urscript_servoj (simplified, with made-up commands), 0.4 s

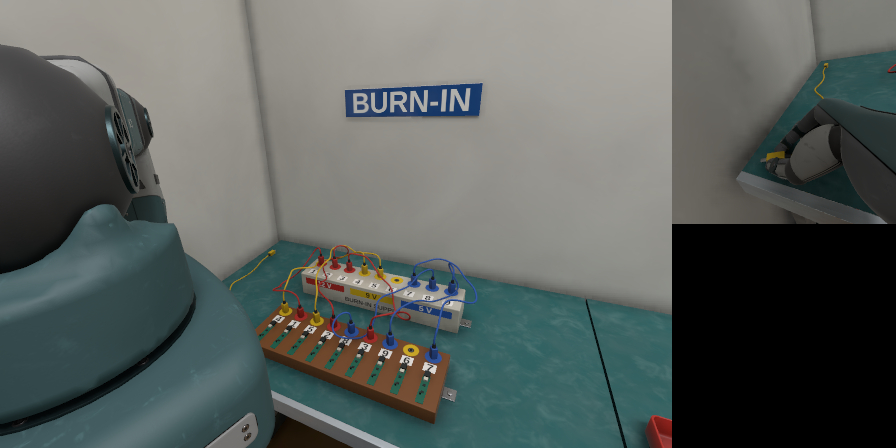R joints -69 85 108 -76 67, 203 483 12, -31 76 -57, 93 37 0, 1, tips 16 34 124, 16 57 125, 6 44 70. Torso joints 798. Base. Camera 62 -236 508, 64 66 -39, 70 -71 -6
servoj([-1.2095, 1.4869, 1.8919, -1.3328, 1.1714])
rq_move(251)
set_thumb([0.016, 0.034, 0.124])
set_index([0.016, 0.057, 0.125])
set_middle([0.006, 0.044, 0.070])
set_torso([0.798])
set_base([0.000, 0.000, 0.0000])

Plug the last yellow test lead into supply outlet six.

servoj([-1.2113, 1.3351, 1.9786, -1.1303, 0.9924])
rq_move(255)
set_thumb([0.016, 0.040, 0.122])
set_index([0.017, 0.053, 0.124])
set_middle([0.006, 0.044, 0.065])
set_base([0.000, 0.000, 0.0003])
